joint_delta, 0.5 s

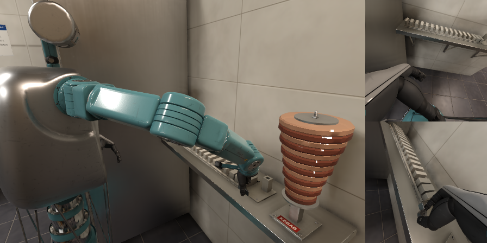R joints 93 83 -121 79 130 -25 -48, 448 -546 47, 0 0 -100, 96 27 0, 6, tips 15 31 124, 15 61 125, 7 43 64. L joints -23 15 -20 144 24 -78 53, 227 50 55, -29 -70 -65, -90 -3 44, 96, tips 15 12 123, 21 -106 124, 4 -106 125. Torso joints 315. Base. Camera -135 -791 509, 70 65 -31, 68 -73 -2

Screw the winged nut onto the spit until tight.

R640607611637128307924494t501516495i502485495m500501499
